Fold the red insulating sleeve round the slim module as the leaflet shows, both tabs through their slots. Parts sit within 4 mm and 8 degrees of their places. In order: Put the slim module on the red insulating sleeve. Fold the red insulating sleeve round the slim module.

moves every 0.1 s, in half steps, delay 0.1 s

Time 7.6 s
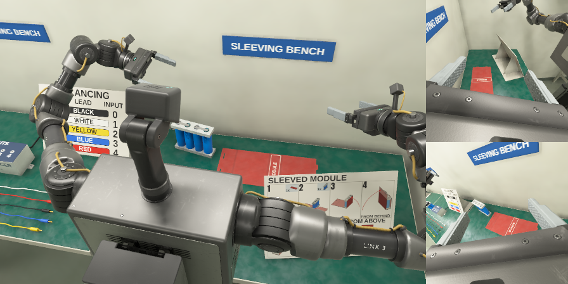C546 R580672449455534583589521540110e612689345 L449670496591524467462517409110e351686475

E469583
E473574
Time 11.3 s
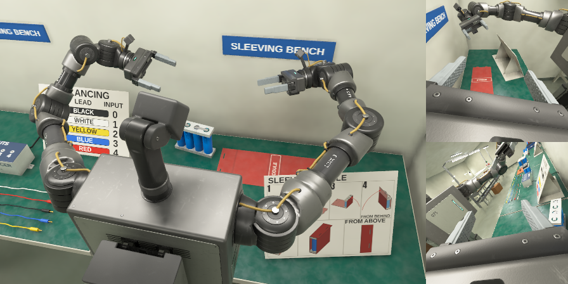C546 R523685493402508483487535593087e586673426 L449671496591524467462517409110e351686475

R423582543510502462500
R421582544511506463500
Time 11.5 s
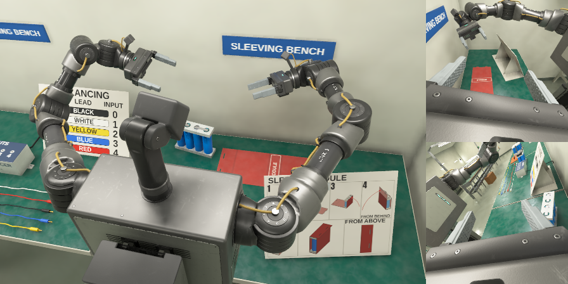C546 R517691497403518483490533594087e580670431 L449671496591524467462517409110e351686475

R421580544510510466500
R423580543509514469500
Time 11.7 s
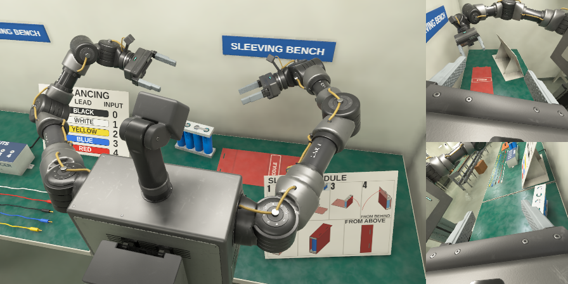C546 R508700501406531485495530595087e574668436 L449671496591524467462517409110e351686475

R425580542510516470500
R425582542512516470500
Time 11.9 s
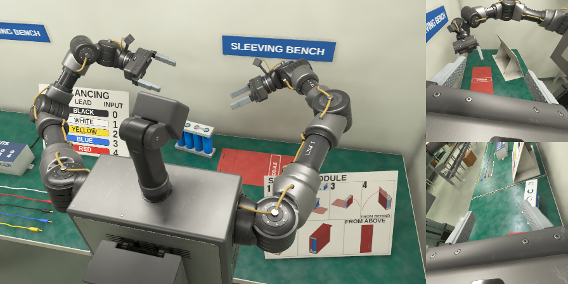C546 R500708505410542490502527596087e569667439 L449671496591524467462517409110e351686475

R425580542512518474500
R422582541513520476500e453532528
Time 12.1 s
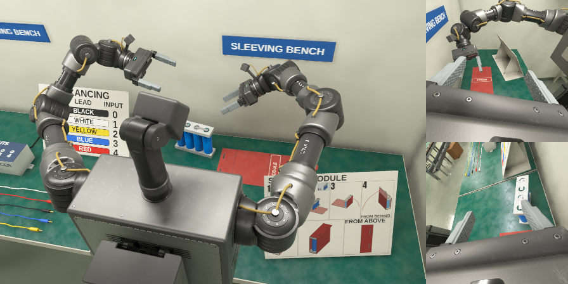C546 R490718511415553499512521597087e563668442 L449671496591524467462517409110e351686475

R424580540512522479500e453536526
R424578540513522480500
